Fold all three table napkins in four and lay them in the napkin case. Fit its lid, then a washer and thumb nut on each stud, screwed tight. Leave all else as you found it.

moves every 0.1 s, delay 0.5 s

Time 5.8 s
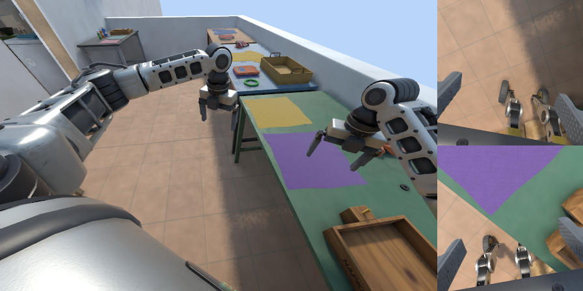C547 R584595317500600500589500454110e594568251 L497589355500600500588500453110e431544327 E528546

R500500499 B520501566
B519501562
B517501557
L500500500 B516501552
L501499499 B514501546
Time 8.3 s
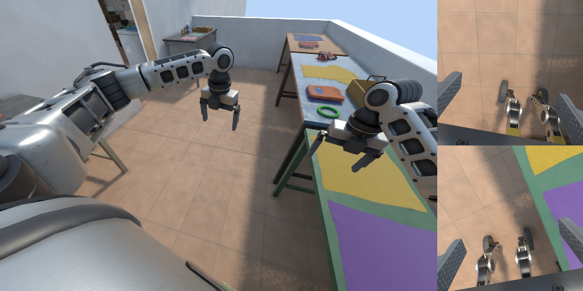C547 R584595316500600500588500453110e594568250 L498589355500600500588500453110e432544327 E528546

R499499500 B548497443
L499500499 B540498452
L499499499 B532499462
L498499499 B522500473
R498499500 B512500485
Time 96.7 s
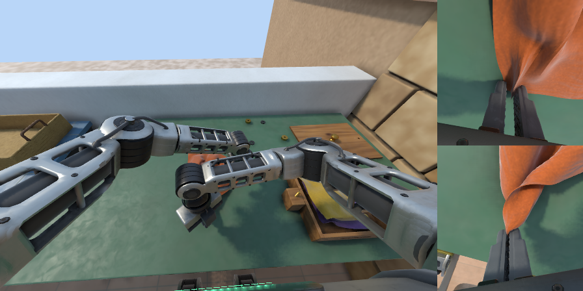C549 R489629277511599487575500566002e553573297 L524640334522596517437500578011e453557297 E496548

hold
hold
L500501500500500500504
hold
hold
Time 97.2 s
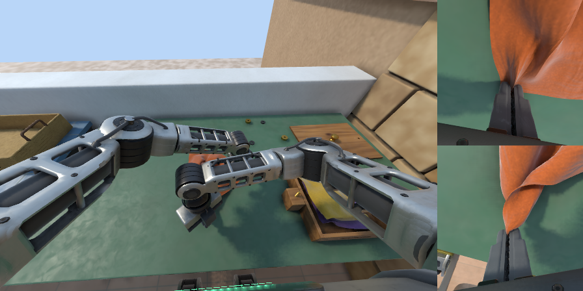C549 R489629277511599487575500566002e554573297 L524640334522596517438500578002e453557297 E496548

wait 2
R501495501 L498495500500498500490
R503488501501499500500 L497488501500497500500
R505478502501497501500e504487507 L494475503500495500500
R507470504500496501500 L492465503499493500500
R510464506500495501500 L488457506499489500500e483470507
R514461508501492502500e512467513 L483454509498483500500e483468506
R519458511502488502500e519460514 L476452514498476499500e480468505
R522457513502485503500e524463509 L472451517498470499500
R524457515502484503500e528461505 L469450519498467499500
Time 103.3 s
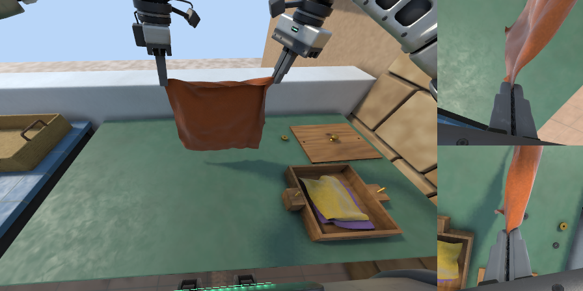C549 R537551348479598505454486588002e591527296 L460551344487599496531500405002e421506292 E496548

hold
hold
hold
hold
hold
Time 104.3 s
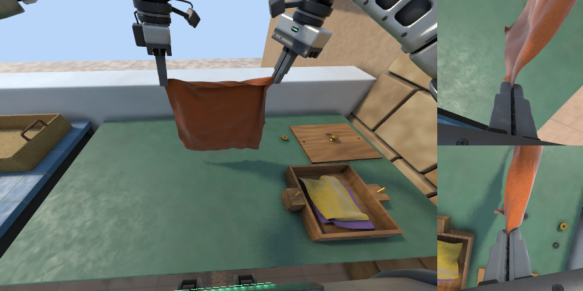C549 R537551348479598505454486588002e591527296 L460551344487599496531500405002e421506292 E496548

R501507492500498499500 L500507492500502501500
R501515484499497499500 L500515484500503501500
R501522477499495498500 L501522476499505502500
R502530469499494497500 L502529469498505502500e483505495
R502535464498494498500 L502534464498505502500
R502539460497495499500 L502537460497505501500
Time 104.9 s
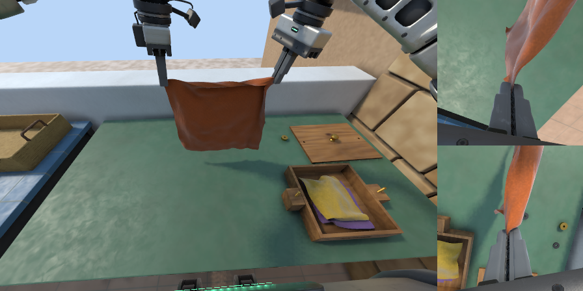C549 R537552347480598505453486587002e593528296 L460552343486599496529500404002e420506292 E496548

R502540459497496499500e519514482 L502540459497504501500
R502541459497497498500 L502541458497503501500
R502540459497497498500 L502540458497503501500e492512500
R502538459497496499500 L502538459496503501500e497511502
R503536460496496499500 L502535460496503501500
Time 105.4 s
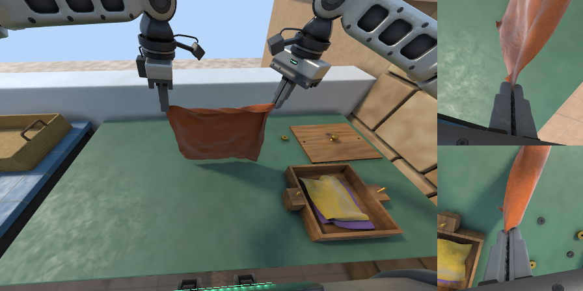C549 R537567332483599501445490583002e602537289 L461566327482598495521499402002e410510290 E496548

R503532461496496498500 L502531461496504501500
R502528462496496498500 L502528462495504501500
R502526463495496498500 L502526463495504501500
R502524465495496498500 L502524464495504502500
R502521468496496498500 L502521468496503502500e510511507
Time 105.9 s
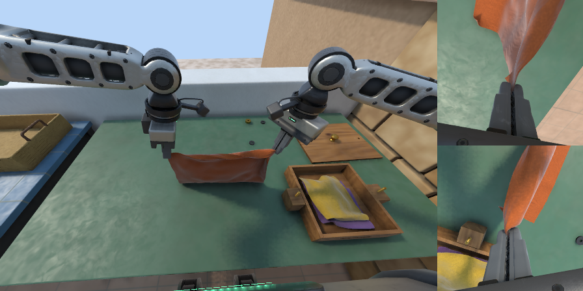C549 R538589309486599495439495579002e611544279 L462588305480598491514494401002e406518290 E496548

R502518473497497499500 L501517474497503501500e508510505
R501512481498498499500 L501512481497502500500e504508503
R501507489498499499500 L501507489498501500500
R500503495 L500503495
hold
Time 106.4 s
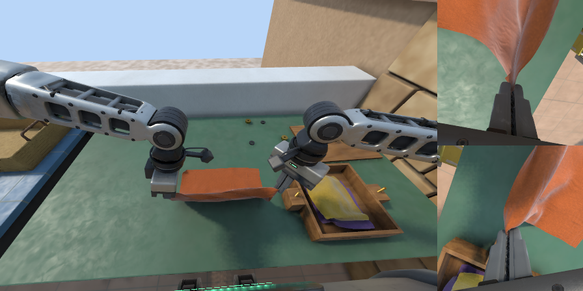C549 R540603288490599486434504575002e614549273 L463603284476596485507486401002e409525293 E496548

hold
hold
hold
hold
L500500501
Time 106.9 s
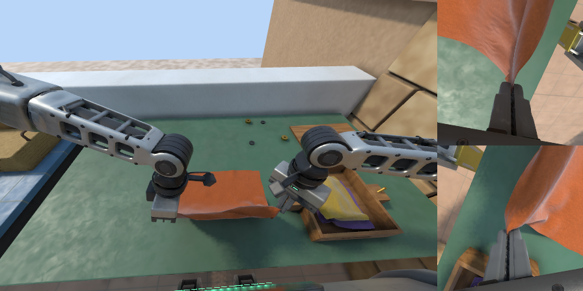C549 R540608281492598483432507573002e614550272 L464608277475595482505483402002e411528294 E496548

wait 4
R500499505 L500499505
R500498511 L499498511
R499498522 L499498522499501500500
R498499531 L499499531
R498503537499500500500 L498503538
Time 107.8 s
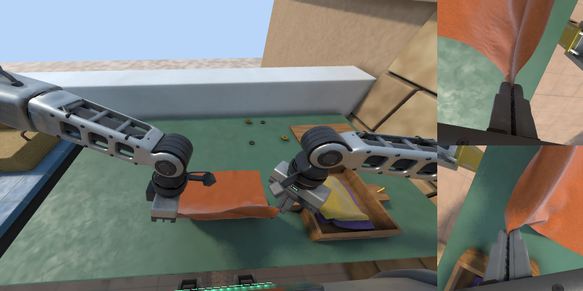C549 R540608281492598483432507573002e614550272 L464608277475595482505483402002e411528294 E496548

R498508541499500500500 L498508541499500500500
R498514542498500500500 L498514542498500500500e510508505
R499519541498500499500 L498520541498500500500e512512506
R499525537498500499500 L498526537498501500500e515517507
R498530533498500500500 L498530533498501500500
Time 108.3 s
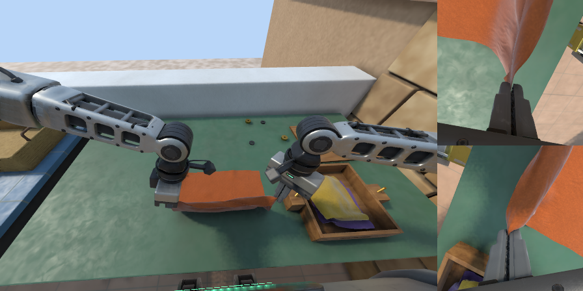C549 R539608292492598482432508573002e611551277 L463607288475595481504482402002e410528294 E496548

R499533528497500500500 L499531528497500500500
R499533523497500500500e480510512 L500530523497500500500
R499531517497500500500 L500526517497500500500
R500526513498500499500 L500520513498500499500
R500522509498500499500 L500514509498500499500
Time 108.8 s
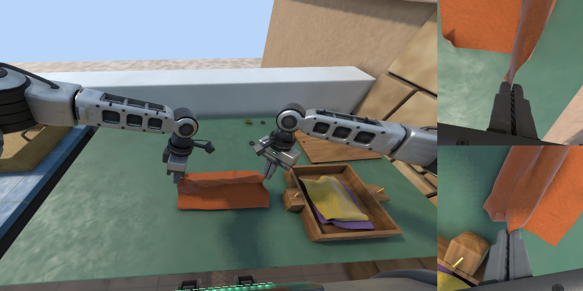C549 R538618314492597477432511573002e600556286 L462618310475594477504477403002e417536297 E496548

R500518507498500500500 L500510507498500500500
R500513504498500500500 L500506504498500500500
R500508503 L500504502
hold
R500501500
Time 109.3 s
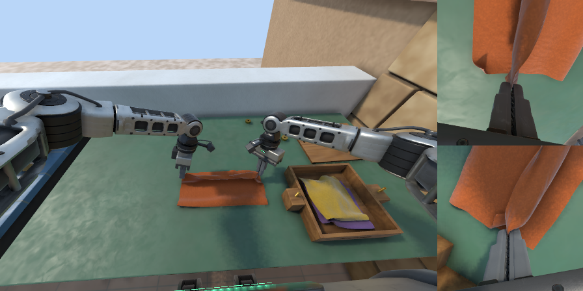C549 R538634324493596472432516572002e590562291 L462631320476593472504472404002e425546298 E496548

hold
hold
hold
R500495498 L500497498
R500488496501500500500 L500494496
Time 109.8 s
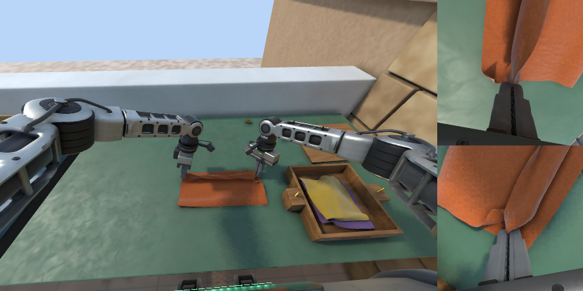C549 R538639326493595470432518572002e588564292 L462634322476592469504469405002e427548298 E496548

R500478492502500500500 L500490491502500500500
R501470488503499500500 L500486486503500501500
R501464483503499500500 L500482481503500501500e485481498
R501463478503500500500 L500480476504499500500e482480497
R502466472504500500500 L500479472504499500500e482480496
R503469466504500501500 L500480469504500500500
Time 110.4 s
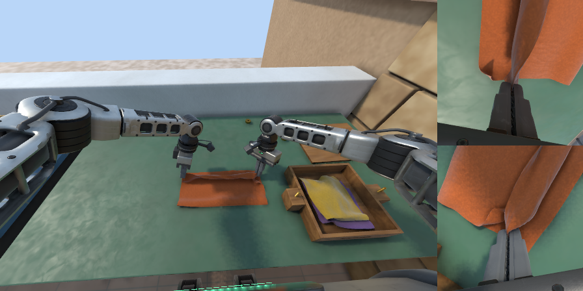C549 R538634324492595471433516572002e591562290 L462631320476592471504471404002e424546298 E496548

R503472464504499501500 L500482467504500500500
R503477463503499500500e519486484 L501485466503500501500
R503485462503500500500 L501490466503500501500
R503494461502500500500 L501496467
R502499463501500500500 L501499469502500500500
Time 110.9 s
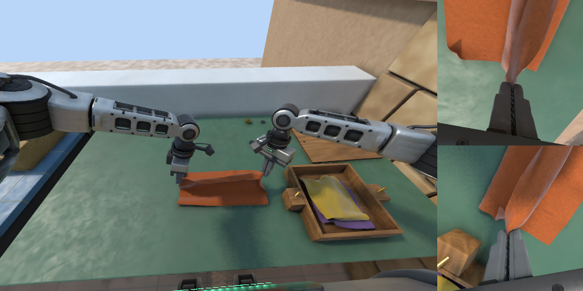C549 R539615311492598479432510573002e604554283 L462620306476595479505479402002e415535296 E496548

R502501467501500500500 L501500472
R502502476 L500501480
R501501485 L500501488500500501500
R501501494 L500501495
R501501499
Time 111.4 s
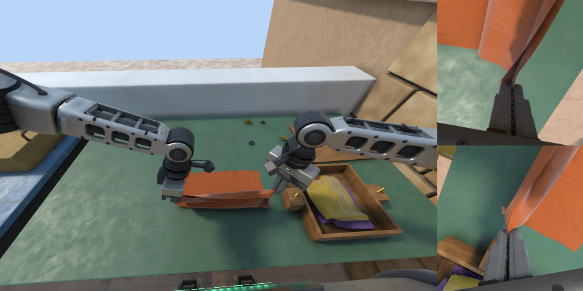C549 R540608290492599485432505573002e613550274 L463616288475596484505485401002e411532295 E496548

L499501500500500500500
hold
hold
hold
hold
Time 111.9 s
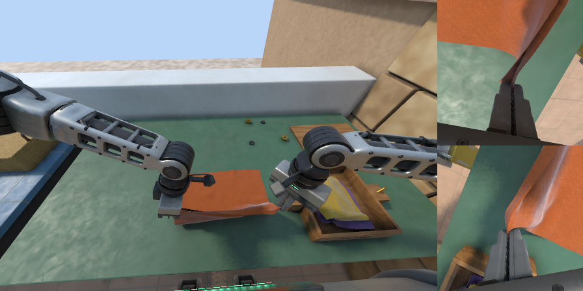C549 R540608283491599486432504573002e615550271 L463616282475596485505486401002e411533295 E496548

hold
R500501506 L500501505
R500502513 L500502510
R500504524499499499500 L500504517498500500500
R500507533498499499500 L500505523497500500500e504501502
R500509539497500500500 L500507528497500500500e505501502
R500511542497500500500 L500509529498500500500
R499514542497500500500e483506519 L499510529498500500500
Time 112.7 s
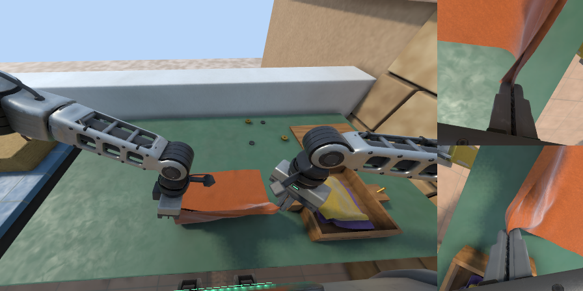C549 R540609284491599486432505574002e614550272 L463616283475596485505486401002e411533295 E496548

R498517541498500500500e481504519 L499512530497501500500
R498521538498499500500 L499514527497501500500
R498525534498499499500 L499515524497500500500
R498528528497500499500 L499516520497500500500
R499529524497500500500 L499516517497500500500
